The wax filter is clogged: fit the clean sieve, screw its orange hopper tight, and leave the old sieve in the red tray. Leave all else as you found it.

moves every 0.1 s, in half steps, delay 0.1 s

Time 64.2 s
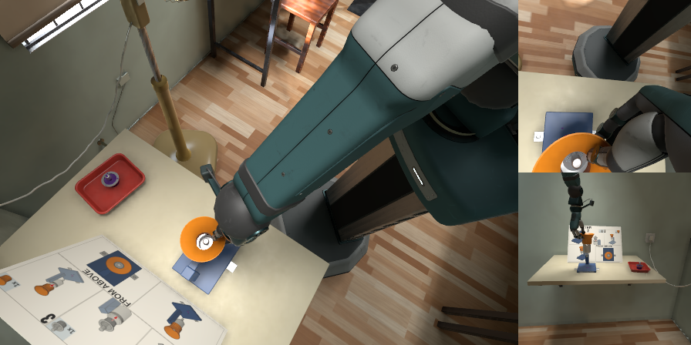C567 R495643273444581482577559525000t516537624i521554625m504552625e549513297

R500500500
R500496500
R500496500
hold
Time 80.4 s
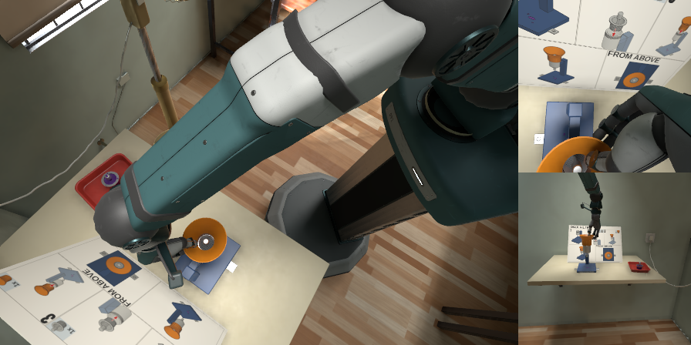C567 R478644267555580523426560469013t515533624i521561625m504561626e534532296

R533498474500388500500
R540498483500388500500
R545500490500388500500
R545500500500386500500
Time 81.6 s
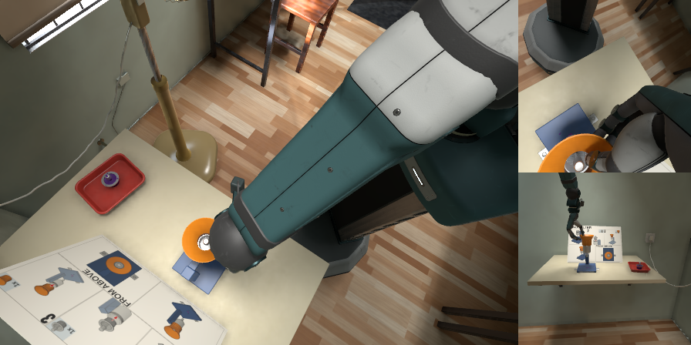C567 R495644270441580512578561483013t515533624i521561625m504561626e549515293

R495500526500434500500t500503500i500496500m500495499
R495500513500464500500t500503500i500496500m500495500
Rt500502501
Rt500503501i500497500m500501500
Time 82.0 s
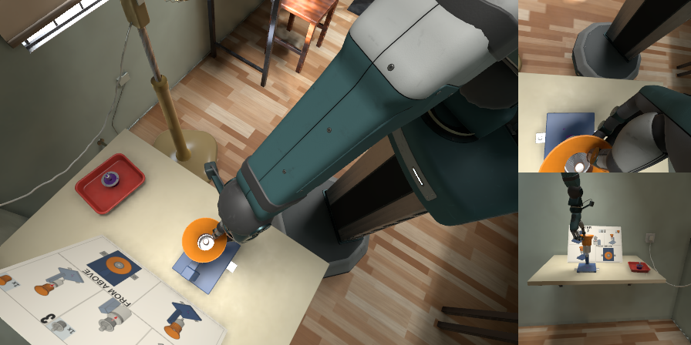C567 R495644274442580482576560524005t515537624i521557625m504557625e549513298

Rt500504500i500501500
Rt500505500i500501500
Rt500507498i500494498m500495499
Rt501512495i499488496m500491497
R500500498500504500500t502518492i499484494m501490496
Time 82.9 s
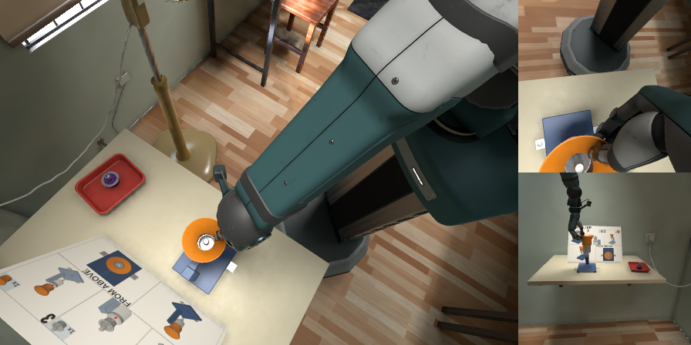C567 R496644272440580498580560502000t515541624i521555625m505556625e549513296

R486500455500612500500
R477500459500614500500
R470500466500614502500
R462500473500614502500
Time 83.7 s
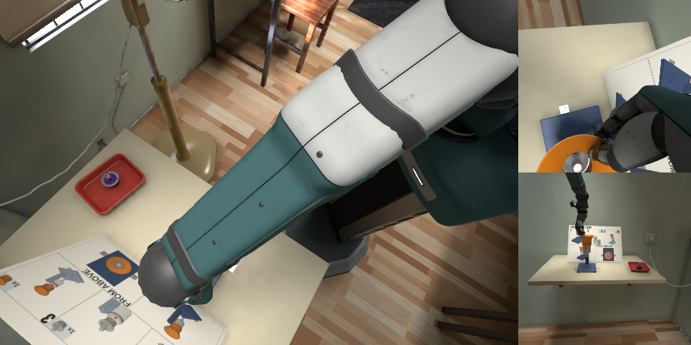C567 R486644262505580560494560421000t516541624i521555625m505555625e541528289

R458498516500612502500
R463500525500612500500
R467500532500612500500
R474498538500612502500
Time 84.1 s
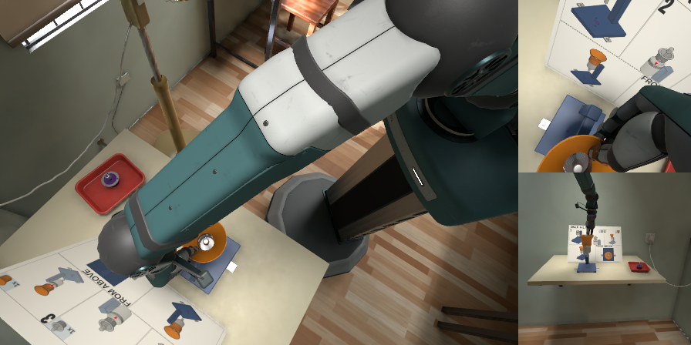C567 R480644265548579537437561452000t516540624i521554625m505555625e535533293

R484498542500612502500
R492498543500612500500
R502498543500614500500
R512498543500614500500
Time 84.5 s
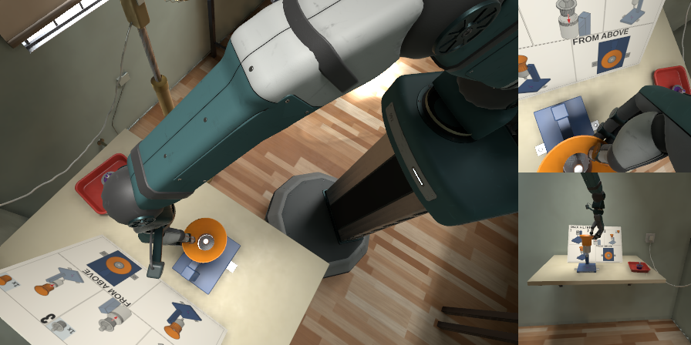C567 R478644272559580489422560515000t515540624i521554625m505555625e534530300

R521500541500612500500
R528500534500612500500
R536498527500614500500
R541498520500614500500
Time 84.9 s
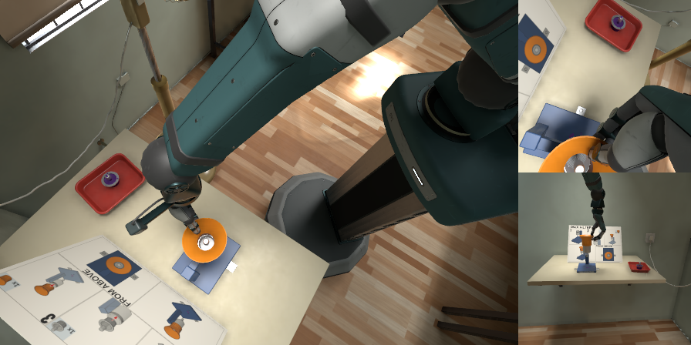C567 R481644278530580448459560569000t515540624i521554625m505555625e538522306

R543500510500612498500
R545500500500612498500
R545498490500612498500
R540498481500608500500
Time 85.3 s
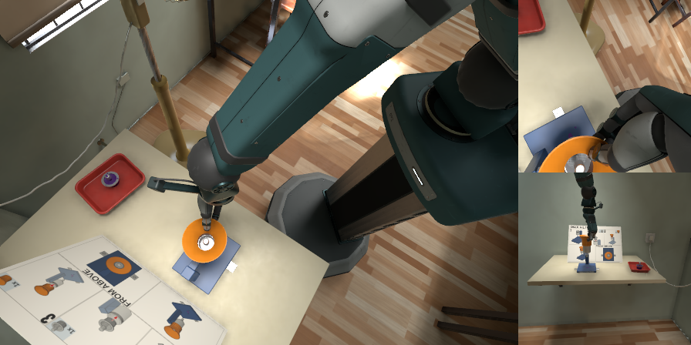C567 R489644280481580443524560576000t515540624i521554625m505555625e544515306

R530500479500590500500
R520498481500566498500
R510498488500538498500
hold
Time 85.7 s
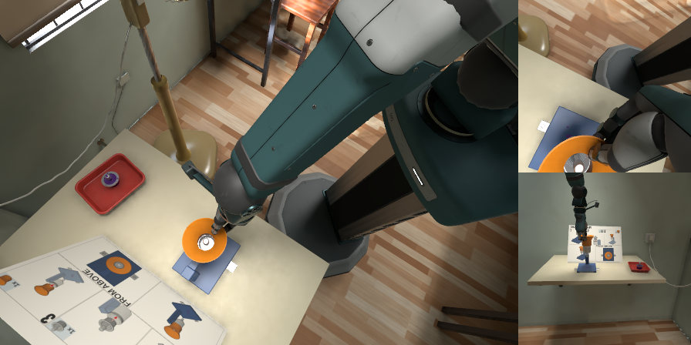C567 R494644277453580463563560549000t515541624i521554625m505555625e548512301

hold
hold
R498500502t501510497i500494498m500496498
Rt500499500i500499500m500499500
Rt500498500i500502500m500502500
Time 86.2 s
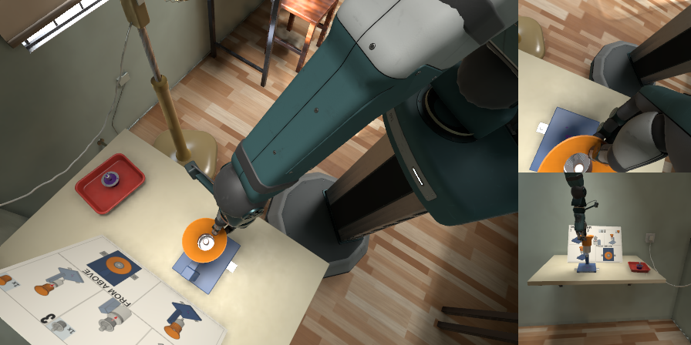C567 R494645277452580464564560548000t515540624i521555625m505555625e548513301

Rt500496500i500504500m500504500
Rt500494500i500506500m500506500
R500500500i500506500m500505500
Ri500502500m500502500
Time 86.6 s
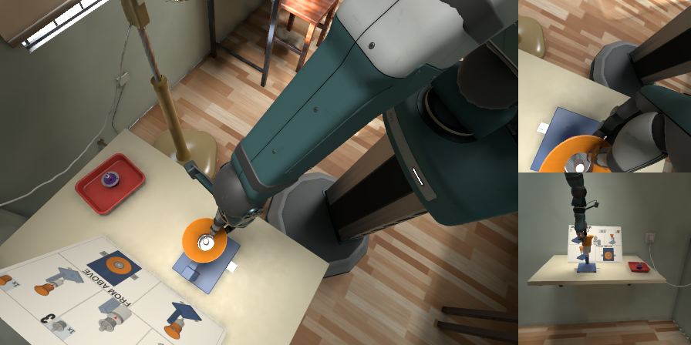C567 R493644277452580464564560548008t515536624i521559625m505560626e548513301

hold
R497500504500486500500
R490500510500462500500
R479500516500434500500
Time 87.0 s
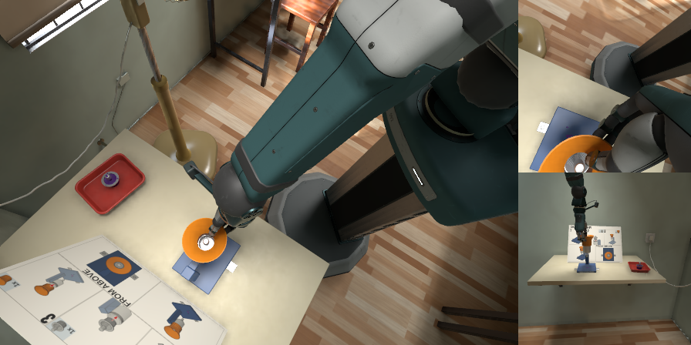C567 R493644277453580462562560550014t515533625i521561625m505562626e548513301

R468500518500410500500
R461500515500396500500
R458500508500392500500
R457500500500390502500
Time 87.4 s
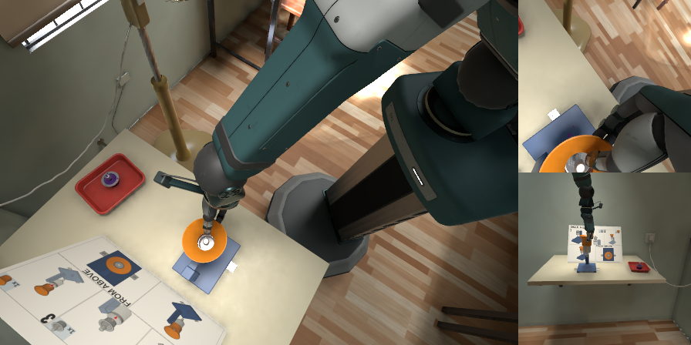C567 R488644280484580442522560577014t515533625i521561625m505562626e544515305

R459500490500390502500
R461498480500390500500
R464500475500392500500
R471500468500392502500
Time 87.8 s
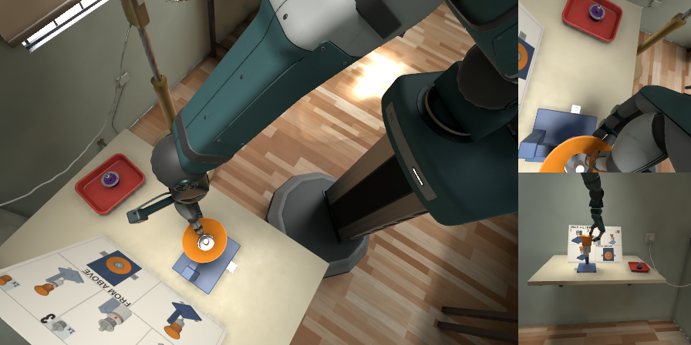C567 R481644278532580449459560568014t515533625i521561625m505562626e538521306

R480500464500390502500
R489500463500402500500t500503499i500499499m500499499
R493500470500424500500t501510497i500494498m500496498
R497500481500452502500t500505500i500496500m500495500
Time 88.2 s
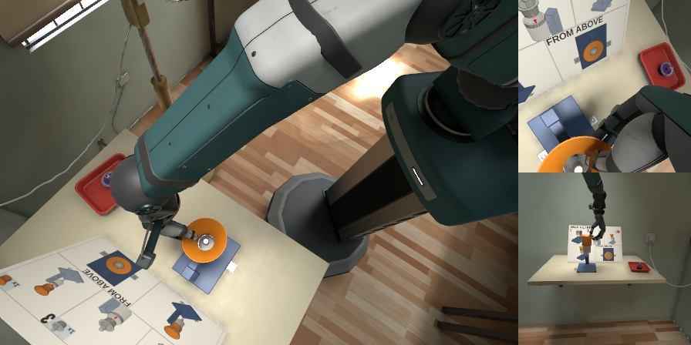C567 R477644272559580486423560519013t515533624i521560625m505562625e534529302

R501498492500480502500i500498501
R500498498500496500500t500495501i500499501m500497501
Ri500496500m500495500
Ri500495500m500495500
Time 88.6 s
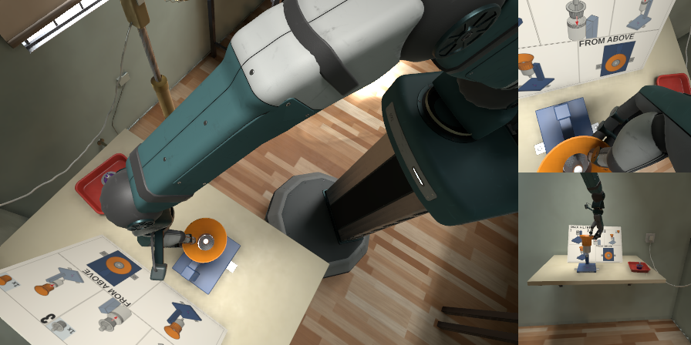C567 R477644270560580499420560502005t515537624i521557625m505557625e534530300

Ri500495500m500499500
Rt501504499i500499499m500498499
Rt501512497i499495497m500496497
R503500505500514500500t502519494i499490495m500493497
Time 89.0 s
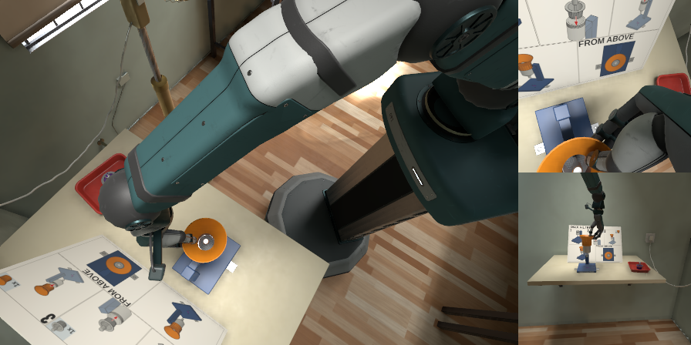C567 R477644270560580499420560502005t515534624i521553626m504555626e534530300

R503500515500538500500t502519492i499487494m500492496
R505500527500564500500t502517493
R511500537500586500500t502517493m500492496
R516500536500590500500
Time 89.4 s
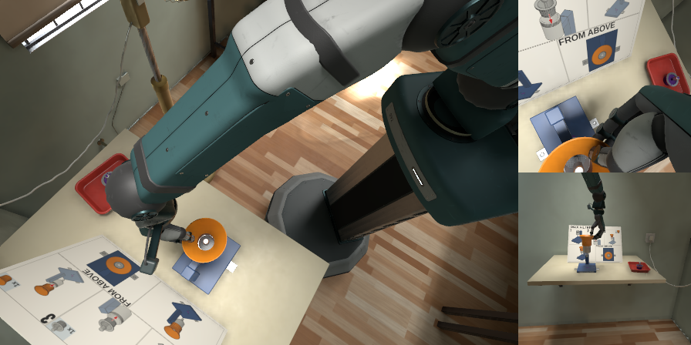C567 R477644273558580483423560523000t515539623i521552624m504554625e534528302

R518500526500574500500m501492496
R515500517500558500500
R516500513500552498500
R516500511500550498500
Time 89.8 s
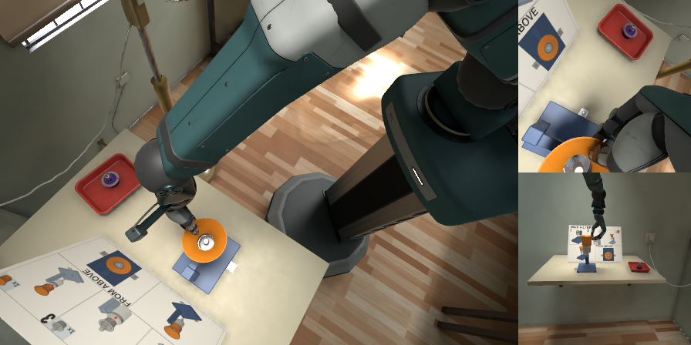C567 R480645277539580454447560560000t515539623i521552624m504553625e537523306

R518500512500548500500
R519500508500548500500
R519500506500548500500
R520500504500548500500
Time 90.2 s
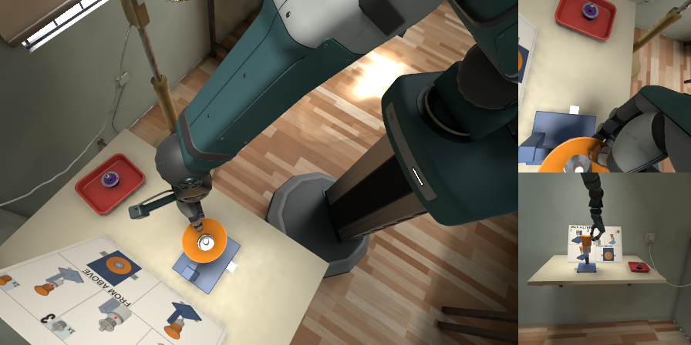C567 R483645279520580443473560575000t515539623i521552624m504554625e539519307

R522500502500548498500
R522500500500548498500
R521500498500548500500
R523500496500548500500
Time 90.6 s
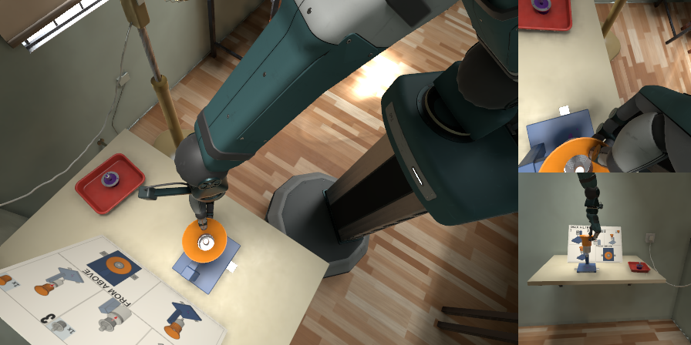C567 R486645280498580440502560580000t515539623i521552624m504554625e542516306

R524500492500550498500
R524500490500548498500
R524500490500542498500
R520500490500530500500
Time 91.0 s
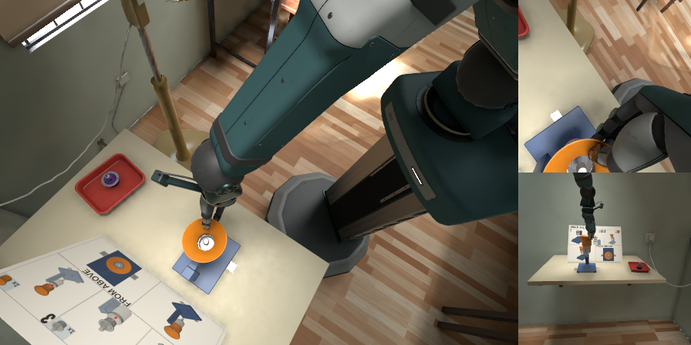C567 R488645280477580444530560574000t516539623i521552624m505555625e545514305

R516500491500514500500
hold
hold
R505500495500488498500t501514495i499491496m500493497
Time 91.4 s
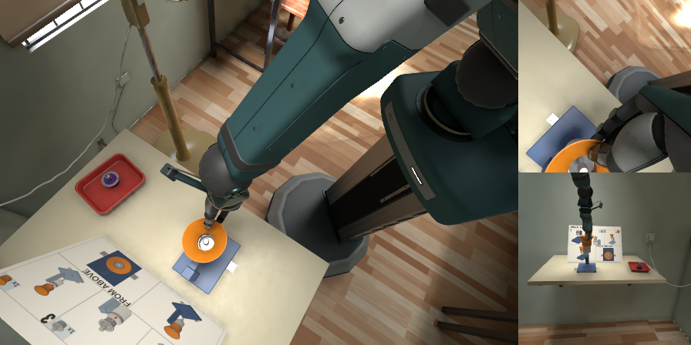C567 R489645280469579448540561568000t516539623i521552624m505555625e546513304

R503500496500478498500t500505499i500497499m500498499
R503500496t500499500i500501500m500501500
R503500494500494500500t500497500i500503500m500503500
R503500496t500495500i500504500m500505500
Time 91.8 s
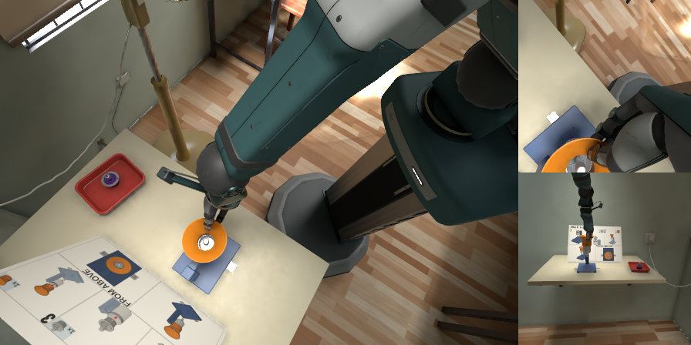C567 R489644280474580446534560572001t516539623i522553625m505556626e545514305

Rt499491501i500509500m500510500
Rt499493501i500510500m500507500
Ri499507501
hold
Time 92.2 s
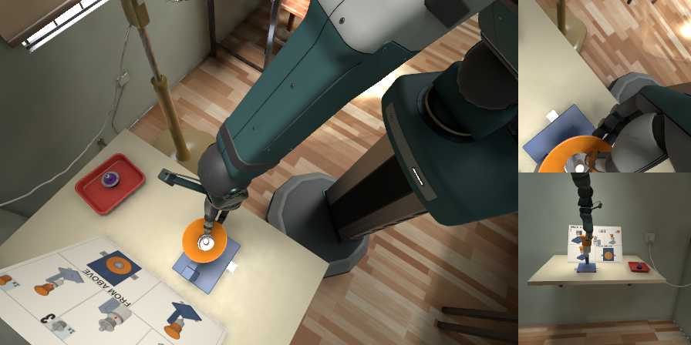C567 R490644279474580445534560572017t516531624i522562625m505564626e545514304

R502496502t500496500i499503500m500503500
R506482511500502500500i500502500
R514462523500504500500t500494500i500504500m500505500
R532440533500504500500t500492500i500507500m500507500
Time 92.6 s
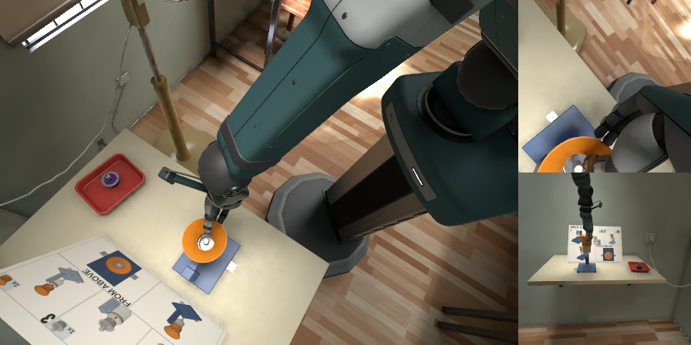C567 R490643280474580446534560572025t515527624i521567625m504567626e546512305

R552426536t500495500i500505500m500505500
R563420532t500490500i500510500m500510500
R564424526500502498500t500495500i500505500m500504500
R551440520t500491500i500509500m500508500
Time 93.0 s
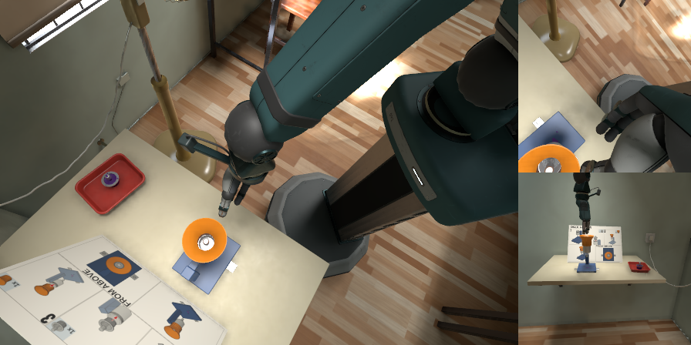C567 R500628287473580446535561571039t515520624i521574626m504575626e560500312

R534460515
R517480507
hold
R500500498
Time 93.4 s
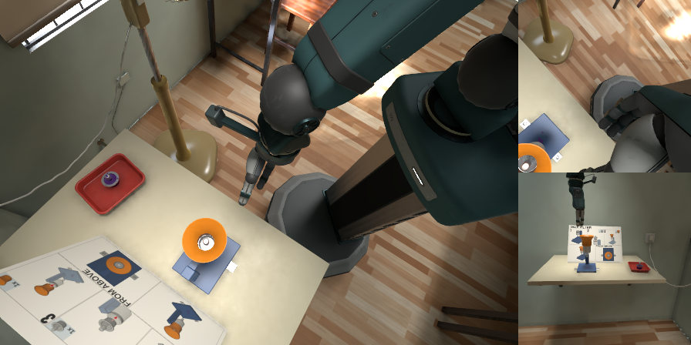C567 R508619291473580446536560571056t515512624i521583626m504582626e571494316

hold
hold
R500500502
hold
hold
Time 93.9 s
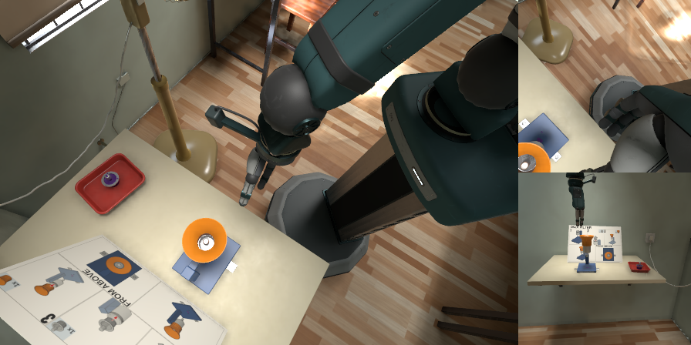C567 R508619291473580446536560571056t515511624i521583626m504582626e571494316

hold
hold
hold
hold
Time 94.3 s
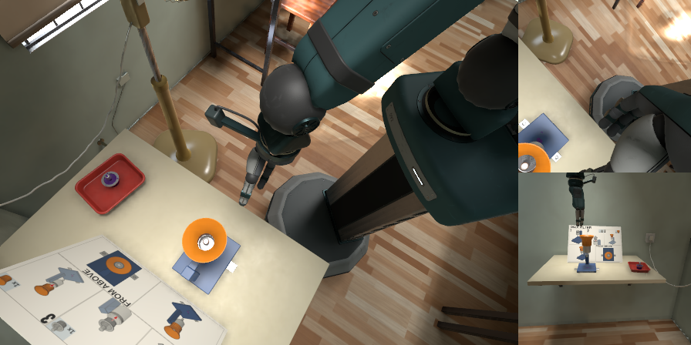C567 R508619291473580446536560571056t515511624i521583626m504582626e571494316

hold
hold
hold
hold
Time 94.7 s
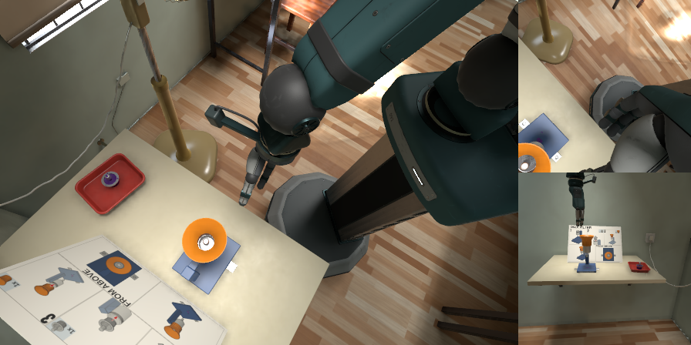C567 R508619291473580446536560571056t515511624i521583626m504582626e571494316

done
